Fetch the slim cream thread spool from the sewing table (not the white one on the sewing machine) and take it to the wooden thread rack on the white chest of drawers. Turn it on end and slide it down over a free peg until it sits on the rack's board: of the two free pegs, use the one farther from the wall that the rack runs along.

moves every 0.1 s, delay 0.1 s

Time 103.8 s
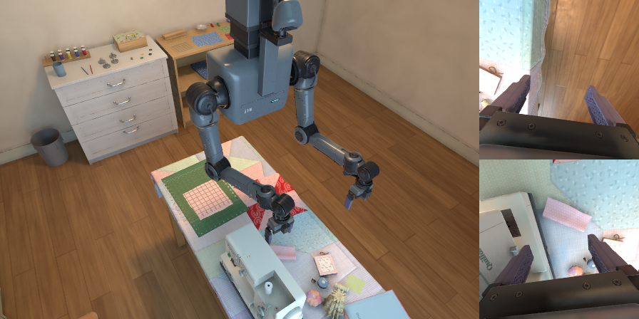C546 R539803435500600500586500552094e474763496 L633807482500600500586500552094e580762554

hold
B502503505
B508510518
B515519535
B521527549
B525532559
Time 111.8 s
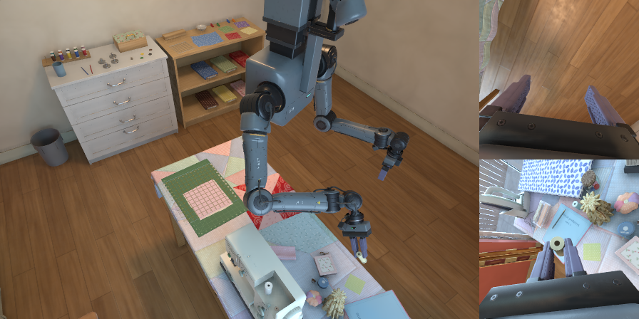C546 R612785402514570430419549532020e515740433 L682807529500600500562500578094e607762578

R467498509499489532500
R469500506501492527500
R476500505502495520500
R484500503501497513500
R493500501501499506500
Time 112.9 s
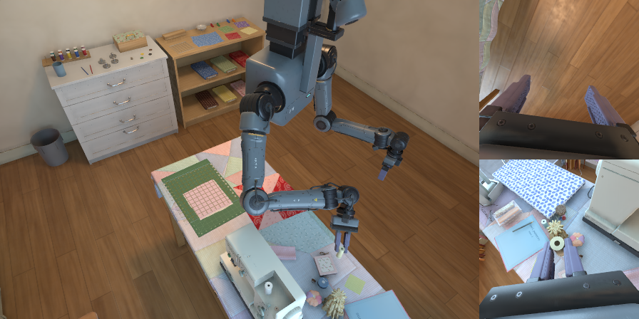C546 R595784406489571430401500516020e511739433 L682807529500600500563500578094e607762578

B480504493
B472507491
B464509488
B457510486
B451511484
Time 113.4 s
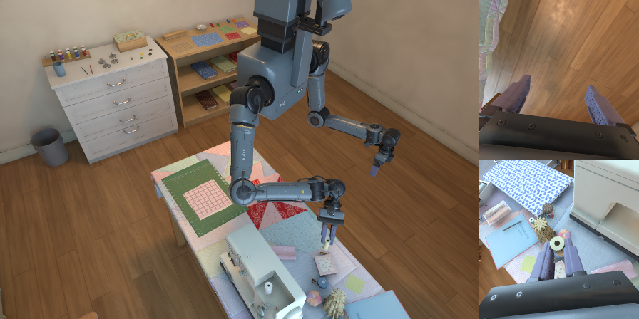C546 R580784417486571431402500519020e500739444 L672807536500600500565500576094e600762587

B446513482
B441514480
B438515479
B435516478
B434516478
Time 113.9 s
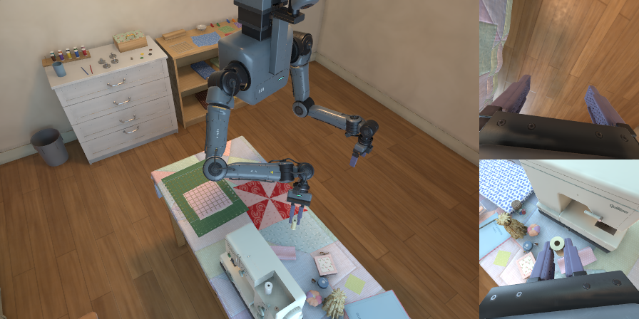C546 R550784441481571432404500527020e473739473 L651807553500600500571500571094e584762608

B434516478
B434516478
B435516478
B438515479
B442514480
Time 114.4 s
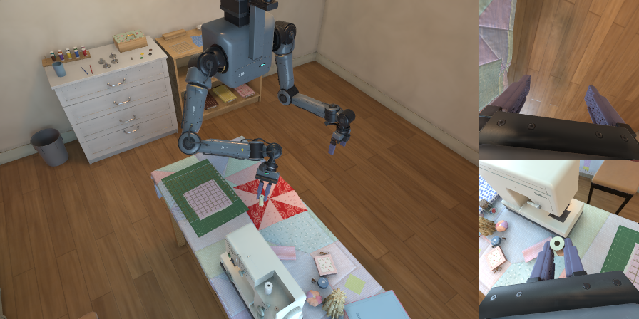C546 R519784471475571434406500535020e445739510 L628807574500600500576500564094e566762635

B447513482
B452511484
B458510486
B465508488
B472506491
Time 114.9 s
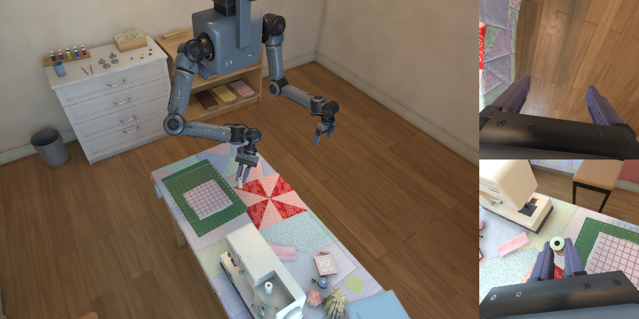C546 R497784495471571435409500541020e425739540 L613807591500600500580500559094e554762657

B480504494
B489503496
B496501498
R501499499 B500497496
B500492492
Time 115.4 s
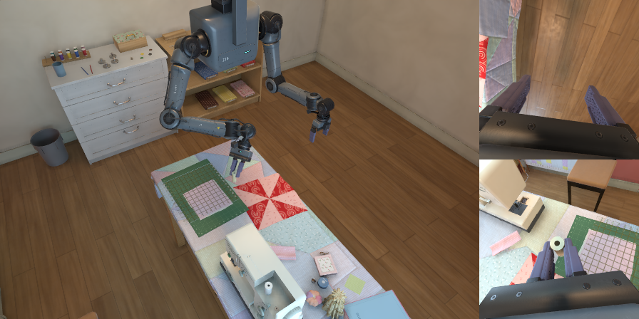C546 R491784502470571436409500542020e419739551 L609807596500600500582500558094e551762664

B499488487
B498483482
B497479477
B497475472
B497471467
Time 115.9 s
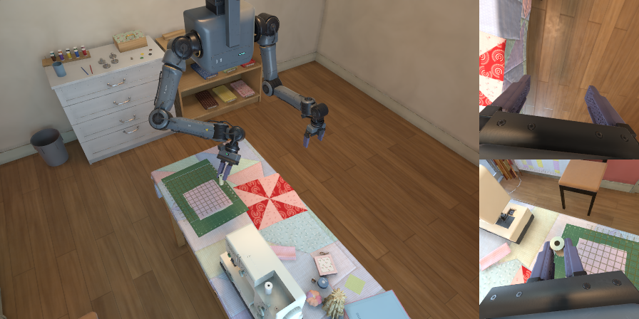C546 R470784497465571438413500549020e401739551 L595807581500600500586500551094e542762654

B496466462
B495462458
B495459454
B495455450
B494451446
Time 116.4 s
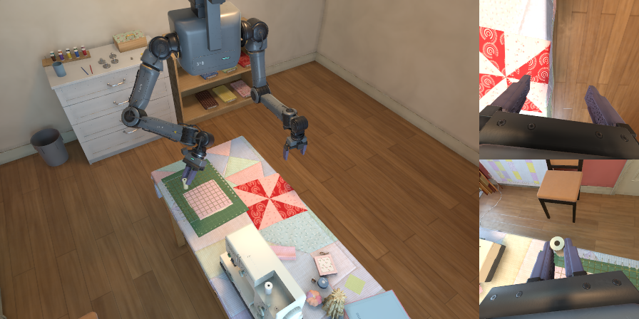C546 R430784492456571444421500562020e374739555 L566807556500600500593500538094e527762638

B493448442
B492446439
B492443436
B492440433
B491437430
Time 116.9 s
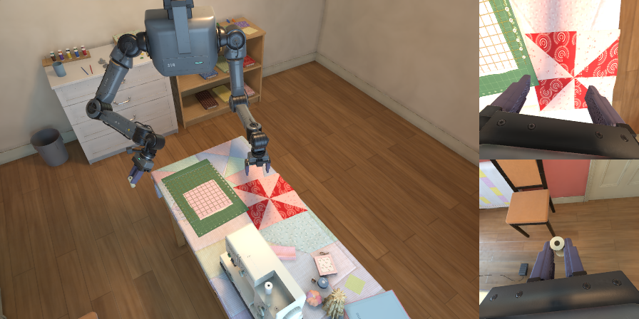C546 R367784495445571456438500578020e328739569 L514807526500600500599500515094e496762616

B490435427
B490433425
B490431423
B490430422
B489429421
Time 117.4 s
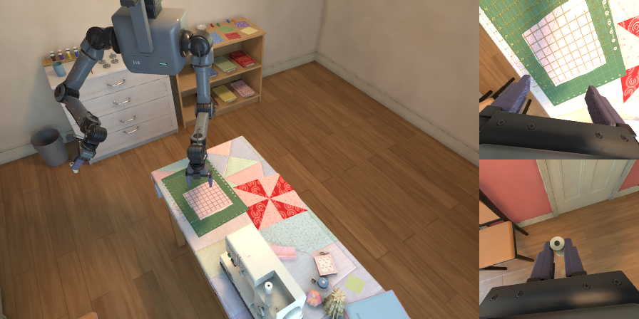C546 R292784520434571474463500593020e277739602 L442807508500600500599500486094e451762599

B489429420
B489428419
B489427419
B489428419
B489428419
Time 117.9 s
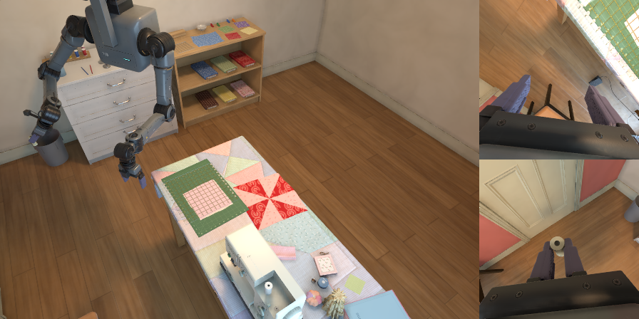C546 R223784570429571495493500600020e234739652 L362807512500600500590500456094e399762596

B489429420
B489429421
B489430422
B490432424
B490434426
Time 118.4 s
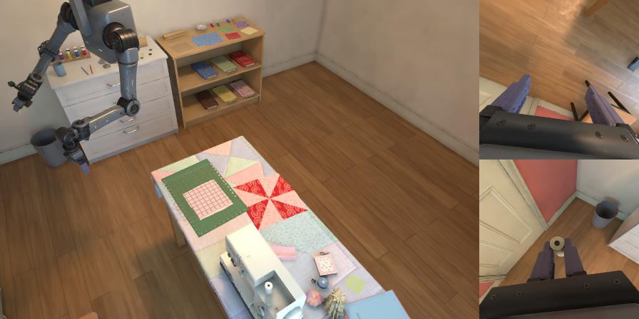C546 R170784646432571519527500596020e207739725 L282807545500600500570500429094e340762613

B491435428
B491437430
B492440433
B492443435
B493446439
